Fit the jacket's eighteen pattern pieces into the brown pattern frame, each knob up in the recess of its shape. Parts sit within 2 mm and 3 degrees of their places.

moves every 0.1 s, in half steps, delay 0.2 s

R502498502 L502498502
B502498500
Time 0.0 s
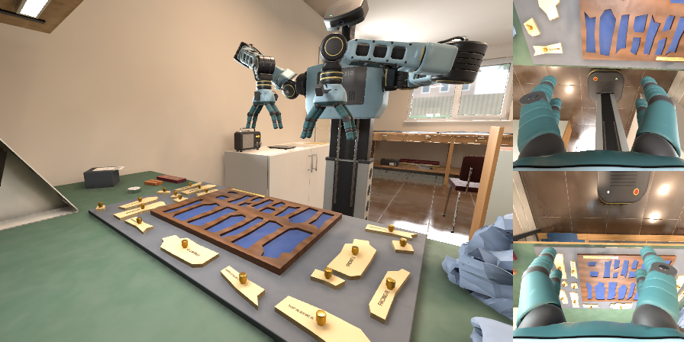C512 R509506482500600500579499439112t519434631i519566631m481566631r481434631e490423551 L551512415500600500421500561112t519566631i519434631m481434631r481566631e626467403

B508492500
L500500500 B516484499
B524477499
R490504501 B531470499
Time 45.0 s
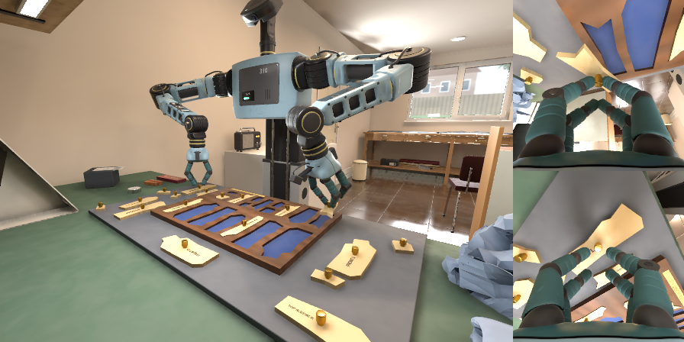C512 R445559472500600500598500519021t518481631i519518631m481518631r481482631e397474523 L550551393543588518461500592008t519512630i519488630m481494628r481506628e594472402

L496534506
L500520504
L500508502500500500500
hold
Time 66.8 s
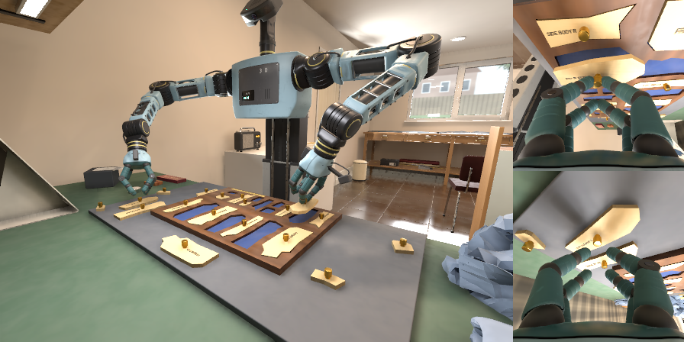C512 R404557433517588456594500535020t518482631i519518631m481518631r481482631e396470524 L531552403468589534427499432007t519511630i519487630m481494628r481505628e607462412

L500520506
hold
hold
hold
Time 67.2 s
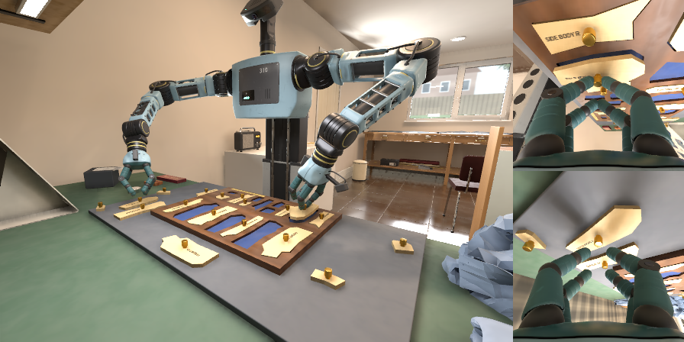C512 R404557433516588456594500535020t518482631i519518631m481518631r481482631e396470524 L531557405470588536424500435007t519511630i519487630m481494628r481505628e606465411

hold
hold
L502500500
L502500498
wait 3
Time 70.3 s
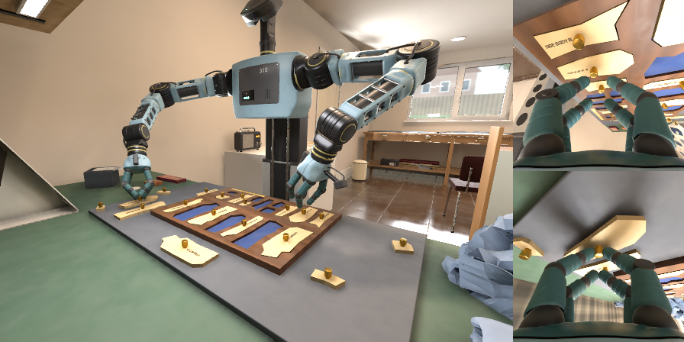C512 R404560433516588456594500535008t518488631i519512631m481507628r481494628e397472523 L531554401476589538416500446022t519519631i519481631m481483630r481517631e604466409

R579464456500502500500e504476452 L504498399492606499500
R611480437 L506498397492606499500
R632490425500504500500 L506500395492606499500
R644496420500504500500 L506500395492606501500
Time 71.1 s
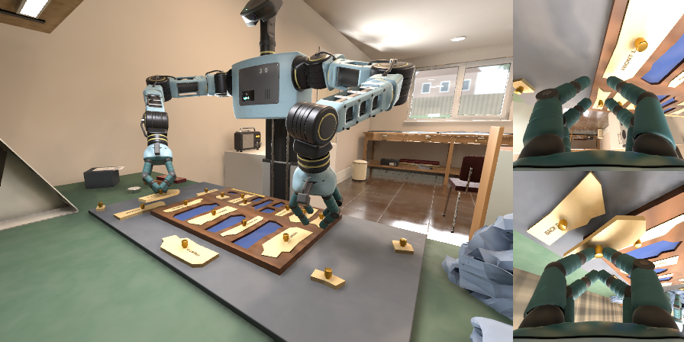C512 R431551417515589456594500533007t518489630i519512631m481506628r481494628e400468506 L534554368519592533415499553022t519519631i519481631m481482631r481518631e580480397

R646498420498506500500 L501498390494604504500
R646498420 L501500394494600504500
R644496420498504500500 L501512412494582504500
R636498425498504500500e614522417 L499524436496562502500
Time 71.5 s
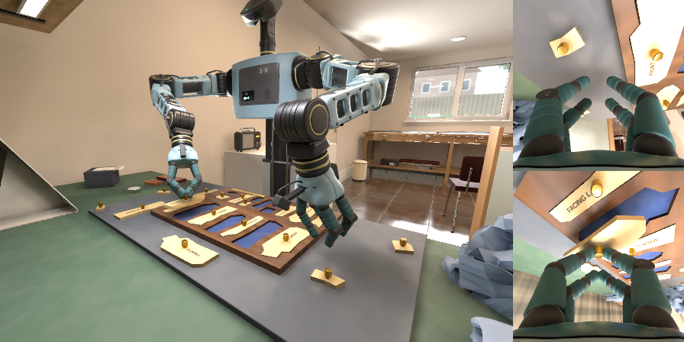C512 R454551403514588456595500530007t518489630i519512631m481506628r481494628e411470488 L534554350531594516458498591022t519519631i519481631m481482631r481518631e569481394

R612504441498504500500 L499524464496538500500
R583514457 L499514484496520500500
R548528476 L500504496
R521538490
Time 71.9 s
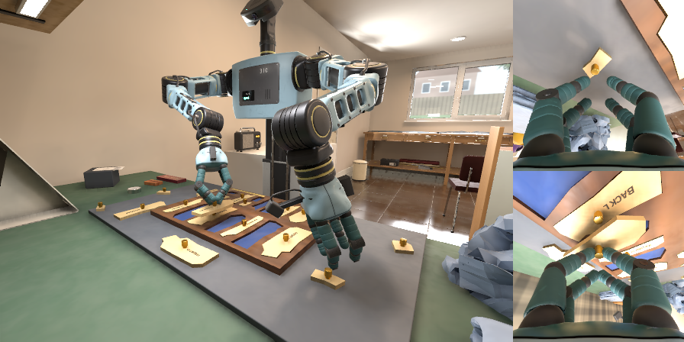C512 R476551390513589455596500528007t518489630i519512631m481506628r481494628e428474474 L534557337533595503495499600022t519519631i519481631m481482631r481518631e563481393

R506534500
hold
hold
hold
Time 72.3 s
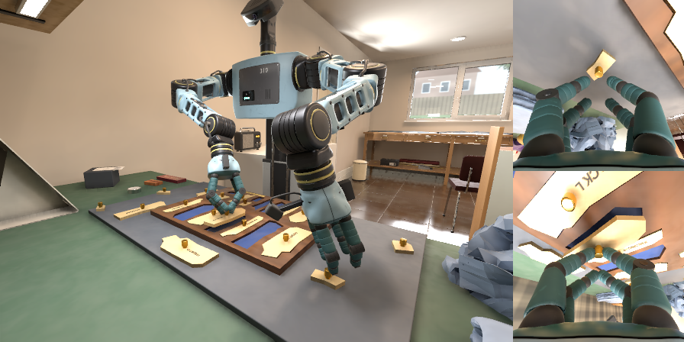C512 R483556387513588455596500528007t518489630i519512631m481506628r481494628e436478471 L534558336532595501498500600022t519519631i519481631m481482631r481518631e563482393

hold
R498498504
hold
hold
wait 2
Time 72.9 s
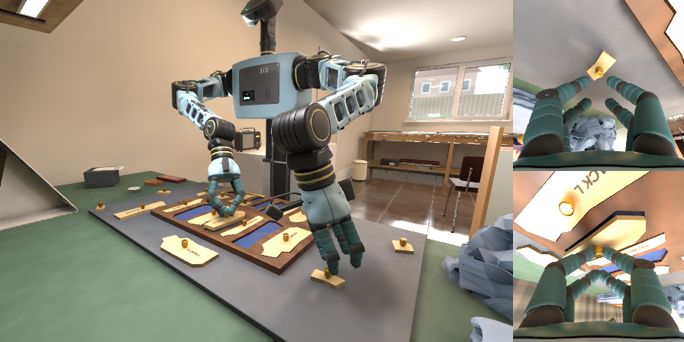C512 R483557387513588455596500528007t518489630i519512631m481506628r481494628e436479471 L534558336532595500498500600022t519519631i519481631m481482631r481518631e563482393

R500500504500500496500 L498512506
R498504506500498494500 L498524506
R498508506 L498526506
R498512504 L498520504
R500512504 L498510504
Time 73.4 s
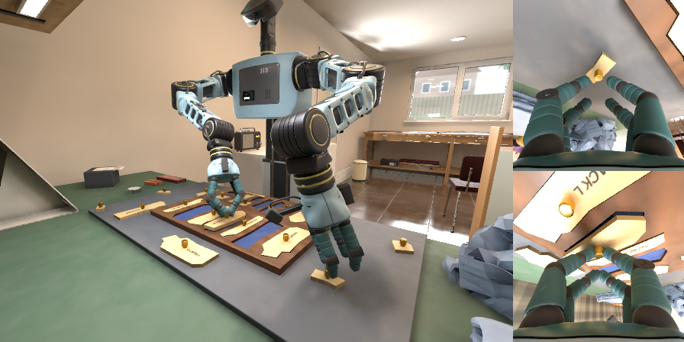C512 R482558387515588455596499528007t518489630i519512631m481506628r481494628e436479472 L534561337532595501498500600022t519519631i519481631m481482631r481518631e562482393

R502510504
hold
R500502504
hold
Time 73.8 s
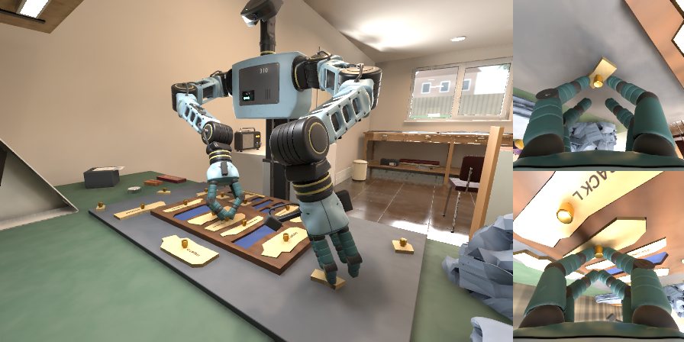C512 R483560387515588455596498529007t518489630i519512631m481506628r481494628e436481472 L534563337532595501498500600022t519519631i519481631m481482631r481518631e561483393

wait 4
R498500504
hold
hold
R498498504t500505498i500492497m500496498r500505498 Lt500496500i500504500m500504500r500495500
R498496504t501500500i500501500m500501500r500501500
Rt500498500i500502500m500502500r500498500 Lt500496500m500505500r500495500
R500490504t500496500i500504500m500504500r500496500 Lt500496500i500504500m500505500r500495500
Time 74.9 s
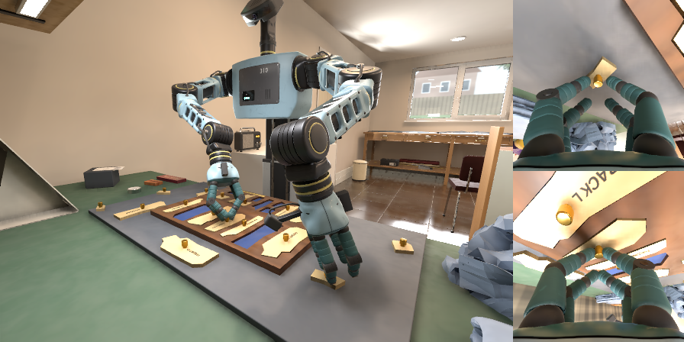C512 R482560387515588455596498528008t518489630i519513631m481506629r481494629e436481472 L534563337532595501498500600018t519517631i519483631m481483631r481516631e561483393

R500476504t500494500i500505500m500507501r500493501 Lt500496500i500504500m500504500
R498462504m500508502r500492502 Lt500496500m500503500
R481462508500504500500i500502500m500508502r500493502 L500494504t499500500i500501500m500501500
R457472515504512500500r500494501e469478511 L500486504t500497498i500506497m500506497r500494497
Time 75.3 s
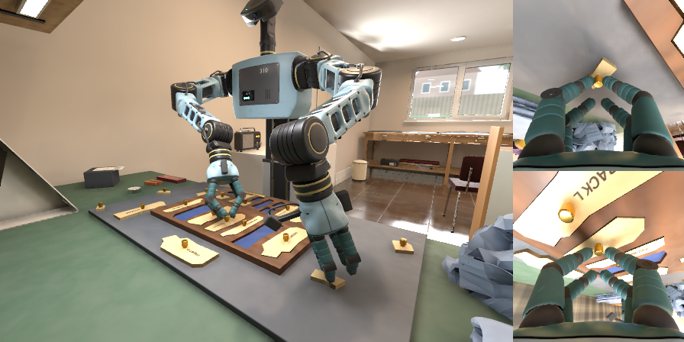C512 R482558388515588455596498529017t518484631i519517631m481511629r481489629e435480472 L534563337532595501498500600010t519513631i519486631m481488631r481511631e561483393

R420484527506522502500e453476520 L500464504t500493497i500513495m500511495r500488495
R386492535510530503500m500502500e442476529 L500444506500498500500t500490496i500516493m500514493r500485493
R363496543512536503500e433478539 L498438526500490500500i500514494m500511495
R351498548514538503500m500501500e433482545 L494442553500478500500i500514494
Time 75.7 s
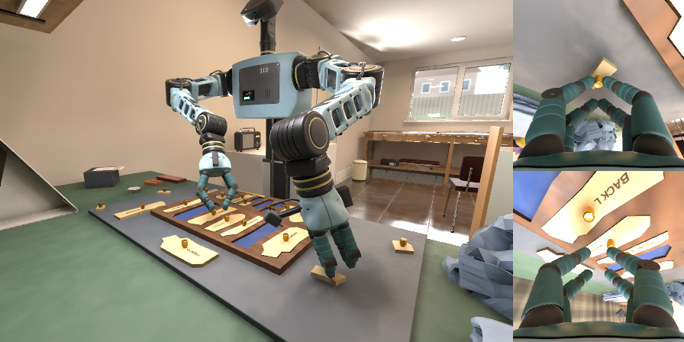C512 R474554390512589455598498521021t518482631i519519631m481517631r481483631e430477474 L534560337532595500498500600008t519512630i519488630m481493629r481506629e562483393

R349500548514540501500e439484545 L487460593500458500500
R347500548514540501500 L482478632502440500500t500491496
R347500548514540501500 L480490656502428500500
R347500548514540501500 L477496668502422500500
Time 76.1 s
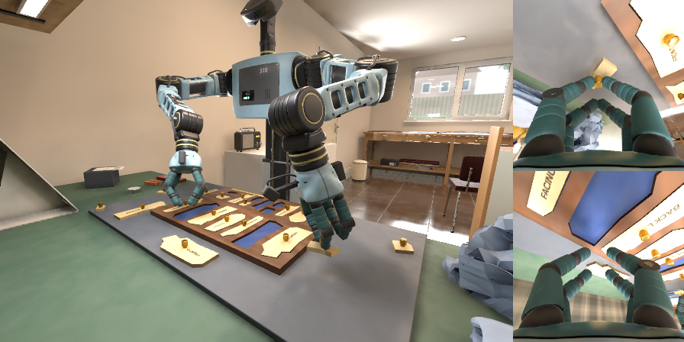C512 R451554397502592461600498500021t518482631i519519631m481518631r481482631e419473481 L533552346532595504484501599007t519511630i519488630m481494629r481505629e569479393

R348500550514540499500 L478498672502418500500
R348502550514540499500e467494539 L474498675504418500500
R348500550514540499500 L474498675504418500500
R348500550512540499500 L474498673504418500500
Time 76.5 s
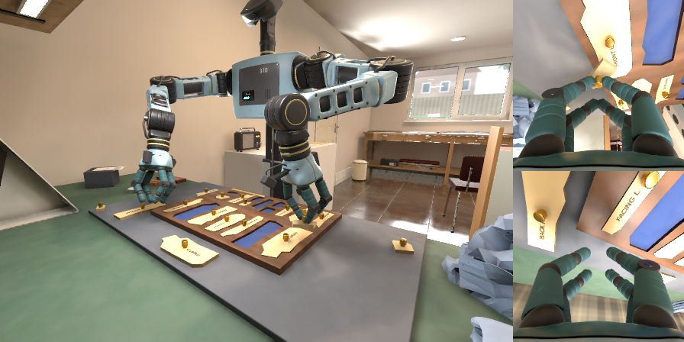C512 R426554404494595468598498478021t518482631i519519631m481518631r481482631e411472489 L529551372527595516445501584007t519511630i519488630m481494629r481505629e579479396

R350500550512540497500 L474498671504418500500
R350500550512540495500 L472498671504418500500
R352500550512540495500 L471500667504420500500
R357502548512538495500 L473500659504424502500
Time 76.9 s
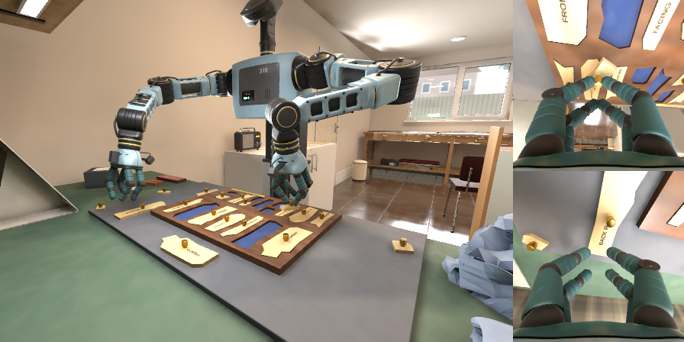C512 R401555412490597477590499457021t518482631i519519631m481518631r481482631e406471495 L524551399517595526415501552007t519511630i519488630m481494629r481505629e587479399

R383514542510530497500 L479508632504436502500
R414524531506522498500 L484516600504452502500
R451524520504514500500 L491532559
R479514508 L494542531
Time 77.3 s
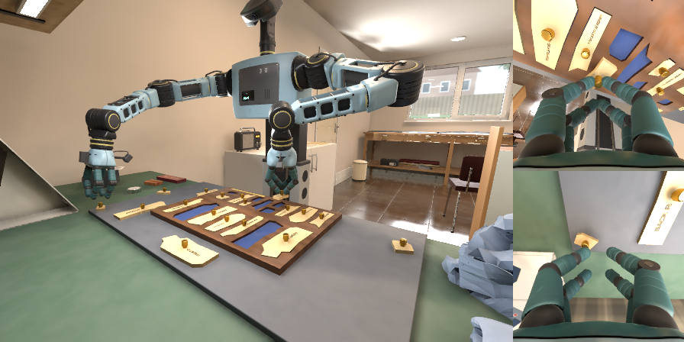C512 R379556419489598485580500440021t518482631i519519631m481518631r481482631e406474497 L520552422505595531401500515007t519511630i519488630m481494629r481505629e591479402

L499536512
hold
hold
hold
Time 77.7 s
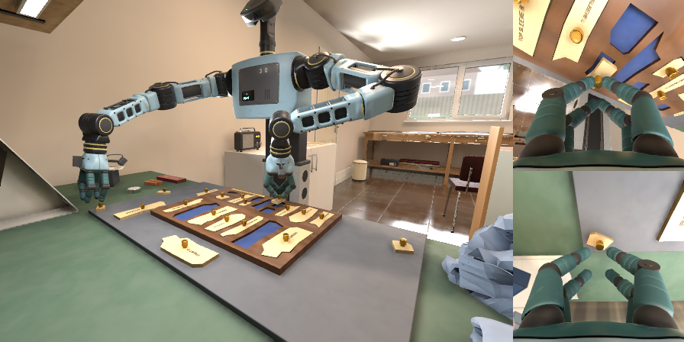C512 R375559421489599487577500437021t518482631i519519631m481518631r481482631e408477495 L519558428502595532400500507007t519511630i519488630m481494629r481505629e591482403

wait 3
R502498502
L502500500
hold
R502498502
Li499515494
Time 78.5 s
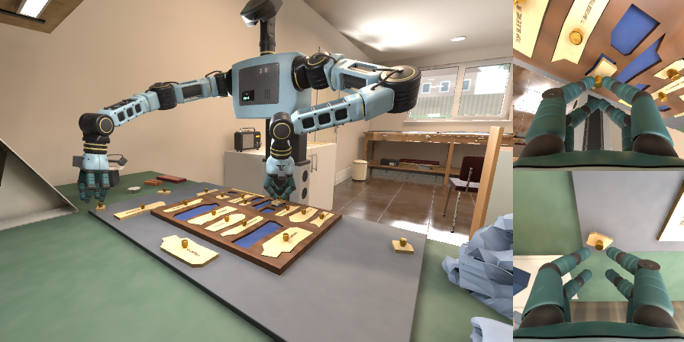C512 R375559420489598487577500437021t518482631i519519631m481518631r481482631e408477495 L519558428502595532400500507007t519511630i519488630m481494629r481505629e591483403

hold
Li499515494
R502500504 L500500502500498500500i499515493
R502512504 L500502502500498498500i499515493
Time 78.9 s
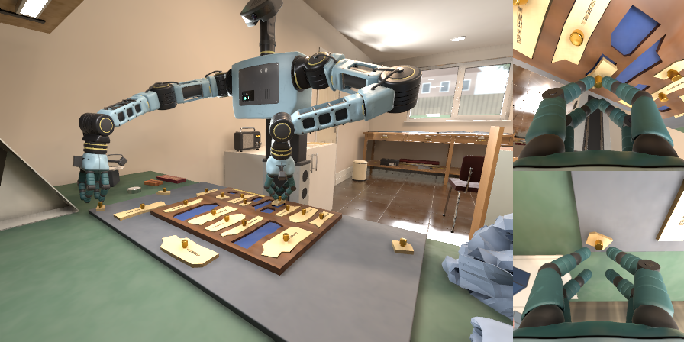C512 R375559420489598487577500437021t518482631i519519631m481518631r481482631e408477495 L519558427502595532400500507007t519511630i519488630m481494629r481505629e591483403

R502526504 L498504502500496498500i499515493
R502528502 L498508502i499515493
R502522502 L500512502i499515493
R502512502 L500514502i499515493
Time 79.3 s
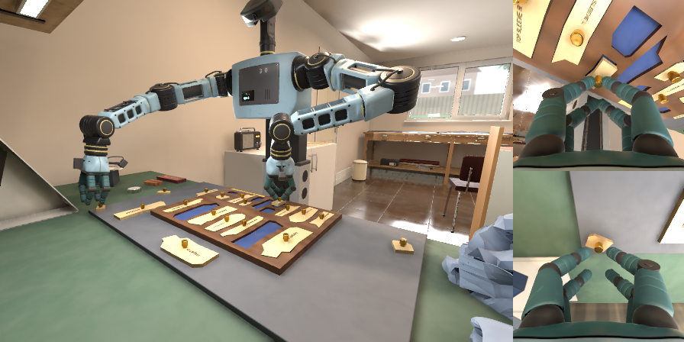C512 R375561420489598487577500437021t518482631i519519631m481518631r481482631e409478494 L519559427502595532400501505007t519511630i519488630m481494629r481505629e590483403

L502512502i499515493
Li498515493
Li498515493
Lt500491497i498515493
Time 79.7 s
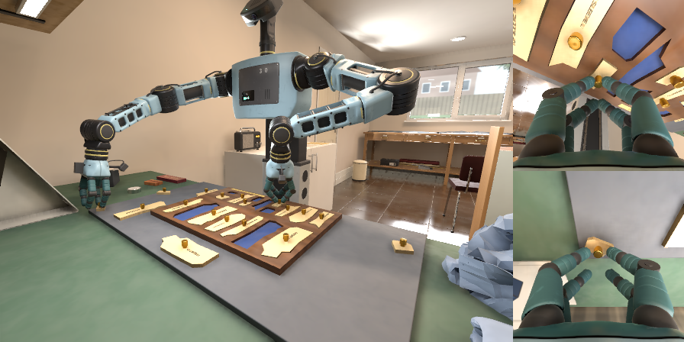C512 R375563420489598487577500437021t518482631i519519631m481518631r481482631e410480493 L519561427502595533400501505007t519511630i519488630m481494629r481505629e590484403

Li498514494
L500500502i498514494
Li498514493
Rt500504500i500495500m500496500r500504500 Lt500495498i499507497m500505498r500495498
Lt500501500i500501500m500499500r500499500
Ri500495500 L500498502t500502500i500498500m500498500r500502500
Rt500504500i500495500m500496500r500504500 L500496502t500504500i500496500m500496500r500504500
Rt500504500i500496500m500496500r500504500 L500486502t500506500i500494500m500494500r500509500
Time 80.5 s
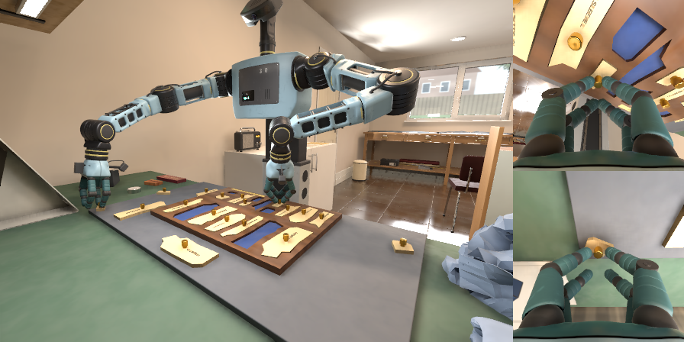C512 R375563420489598487577500437015t518485631i519516631m481516631r481484631e410480493 L519561427502595532400501505008t519512630i519487630m481493629r481506629e590484403

Rm500496500 L500468502i500494500m500492501r500509501
R502496504t500502499i500494498m500496499r500503499 L507460493498492500500i500497500r500508501
R502490504t500506497i500488495m500491496r500508496e498490498 L520464480496478498500m500495501r500505501
R502476504t500509496i500483492m500487494r500513494e490480503 L541478457492454499500m500497501r500504501
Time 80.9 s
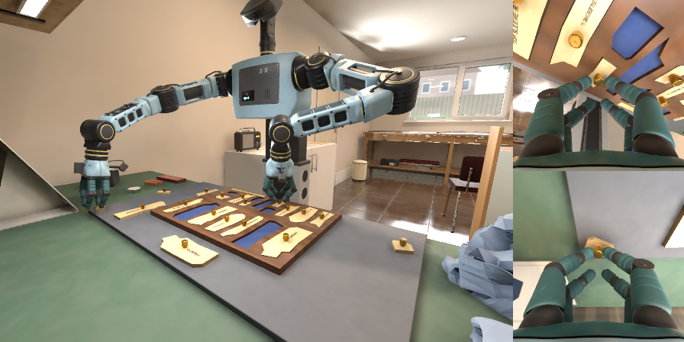C512 R375563420489598487577500437010t518487631i519513632m481512631r481488631e410480493 L519559427502595533400501505019t519518631i519482631m481487629r481512630e590483403

R500454504t500509496 L564490429490426497500
R513442507500498500500t500510496i500483493m500491496r500510496 L583496405486404497500
R529438512500496500500i500484493r500509496 L594498392483392493500m500499501
R562452521500492500500 L597500386483386491500
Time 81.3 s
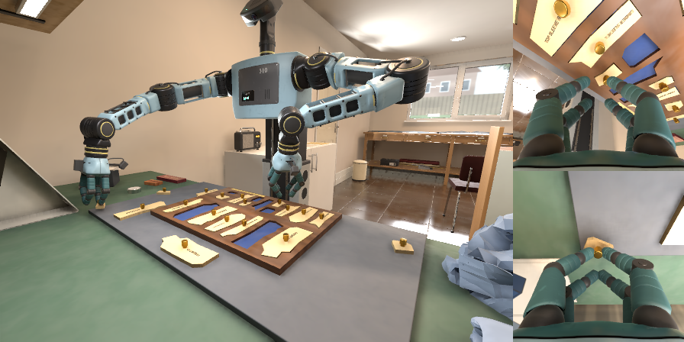C512 R375561420489598487577500437008t518488630i519511631m481506628r481494628e409477494 L524555421496596529401501484022t519519631i519481631m481483630r481518631e598475405

R595472533500488500500 L599500382485386489500
R624488540500486498500e472466546 L601500378487386487500
R640496545500484498500e479474538 L602500375489386485500
R646498548502484498500e484478531 L604502373493386483500e516482519
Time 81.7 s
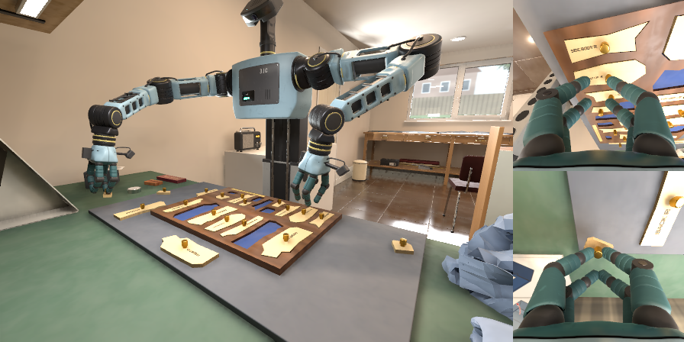C512 R383552423488598486580501439007t518488630i519511631m481506628r481494628e403470501 L539555403486598515429501429022t519519631i519481631m481482631r481518631e608460413

R648500548502482498500e490488523 L606502373495386482500
R648500548502482498500e495490510 L606502373497386482500
R648500548502482498500 L608500377498388480500
R648500548500482498500 L598508392501402482500
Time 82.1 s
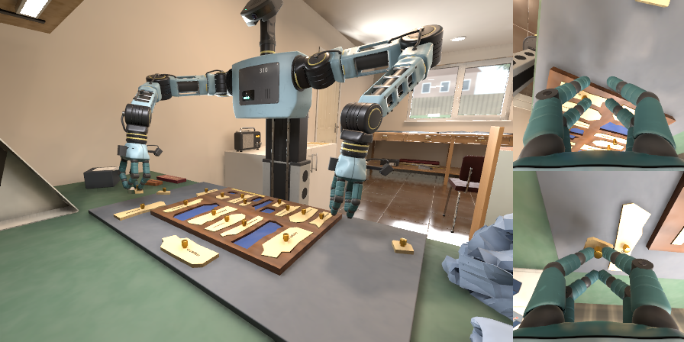C512 R406552430489598485585501447007t518488630i519511631m481506628r481494628e400466507 L555555382489599503486501401022t519519631i519481631m481482631r481518631e611455417

R648500548500484498500 L575522416501424486500
R648500548500484498500 L550528446501450492500
R648500548502482498500e519508458
R648500548502482498500e526512448 L509510489
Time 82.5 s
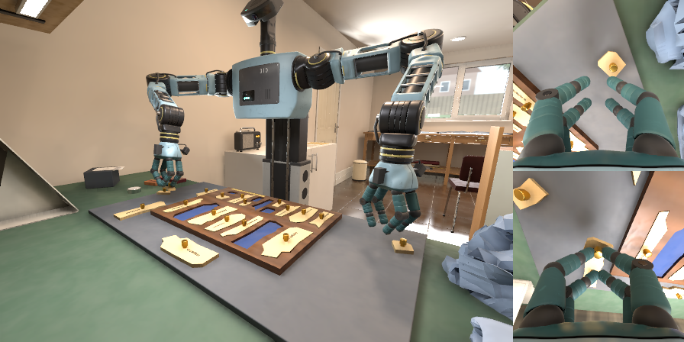C512 R429552437491598484589501455007t518488630i519511631m481506628r481494628e400466507 L571557363498600500541501409022t519519631i519481631m481482631r481518631e610458415

R646500548502482498500e535518439
R644500549500484498500e543524434 L500500502
R642498547500484498500e549526432
R626502542500486498500e551526436
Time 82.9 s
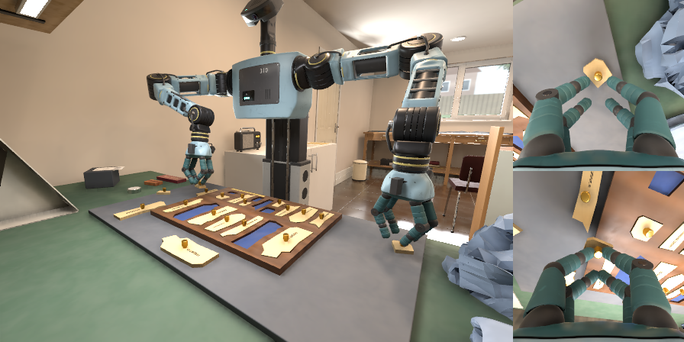C512 R453552444493598484593501464007t518488630i519511631m481506628r481494628e404468499 L575560359500600500551501414022t519519631i519481631m481482631r481518631e608461413

R599510534500488498500
R564522523
R533538515500494498500
R513538507
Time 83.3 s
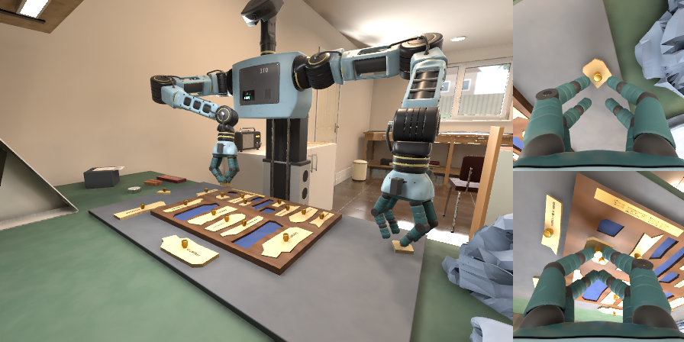C512 R474552450494598483596501471007t518488630i519511631m481506628r481494628e411472489 L575560359500600500551500414022t519519631i519481631m481482631r481518631e608461413

R502528506500498500500
R500512502
L500498502500498500500
hold
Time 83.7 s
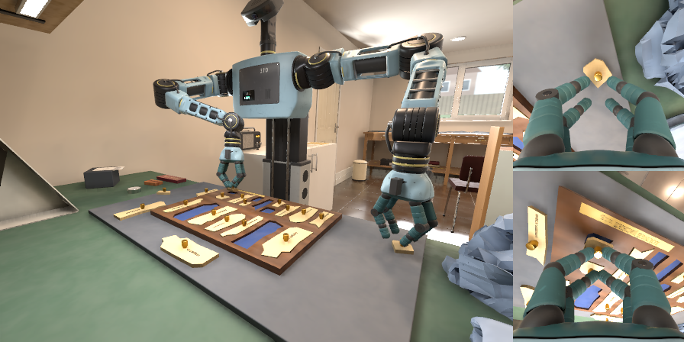C512 R478558452495598483596500474007t518488630i519511631m481506628r481494628e414476486 L575560359500600500551500414022t519519631i519481631m481482631r481518631e608461413

hold
hold
hold
L498498504
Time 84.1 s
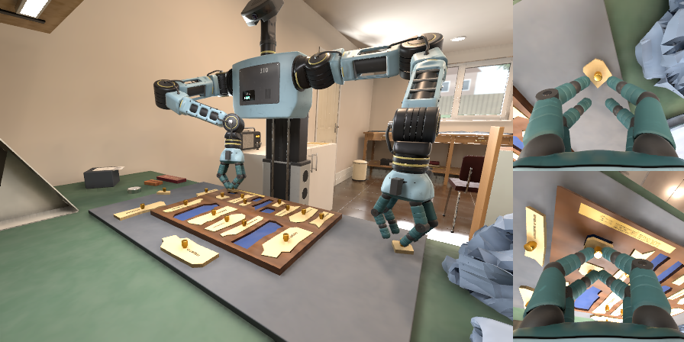C512 R478559452495598483596501474007t518488630i519511631m481506628r481494628e414476486 L575560359500600500552500414022t519519631i519481631m481482631r481518631e608461413

R498500502
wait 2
R498502504498498496500 L500510504
R500506504498496494500 L502524504
R500510504 L500526504
R500514504 L500520504
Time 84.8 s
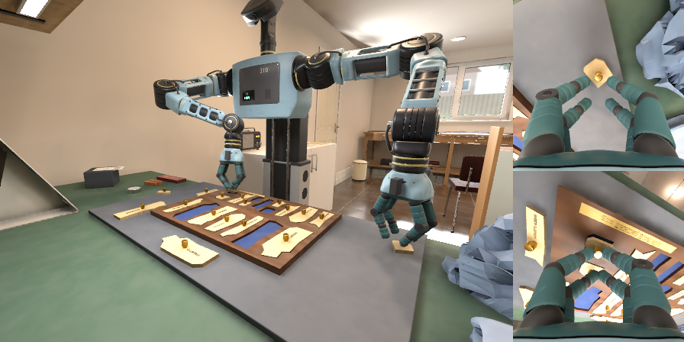C512 R478559452495598483597500474007t518488630i519511631m481506628r481494628e414476487 L575560360500600500552500414022t519519631i519481631m481482631r481518631e608461413

R500514504500498498500 L500510504
R500512504
L500500502
hold
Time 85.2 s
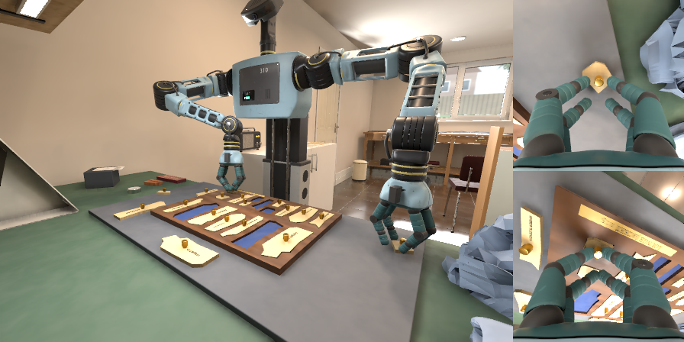C512 R478561452498598482597498475007t518488630i519511631m481506628r481494628e414477488 L575564360500600500552500414022t519519631i519481631m481482631r481518631e607463412

hold
hold
R498500502t500505498i500491496m500496498r500504498 Lt500496500i500509500m500506499r500496500
R498498502t500499500i500500501m500499500r500499500 L500498500m500506499
R500496502t500498500i500502500m500502500r500498500 Li500504500m500505500r500496500
